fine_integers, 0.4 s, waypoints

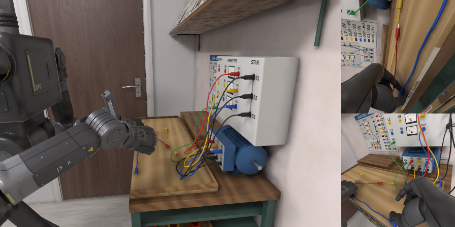R 381 -120 138, -19 72 -67, 97 25 0, 14, tips 15 26 124, 15 67 125, 6 43 74, -10 40 66, -21 39 59. L 363 200 25, 6 67 -74, -100 0 -8, 3, tips 15 -32 125, 16 -57 126, 6 -44 72, -10 -40 63, -21 -39 57. Base. Camera 415 -754 418, 11 96 -28, 99 -11 -1
38067,-12036,13779,-14654,-18996,-6571,1390,1530,2622,12436,1545,6704,12547,633,4320,7390,-970,4008,6603,-2146,3890,5925,36284,20046,2457,-17944,17367,6179,289,1454,-3235,12472,1590,-5660,12582,648,-4388,7151,-983,-4048,6338,-2102,-3901,5705,0,0,0

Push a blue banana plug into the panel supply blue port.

38156,-12025,13745,-14654,-18986,-6565,1387,1553,2633,12437,1534,6712,12545,622,4339,7353,-971,4010,6618,-2128,3890,5928,36200,19524,4150,-17961,17459,6272,0,1567,-4341,12234,1792,-4639,12288,650,-4397,6664,-974,-4041,5854,-2067,-3930,5337,-3,1,-1
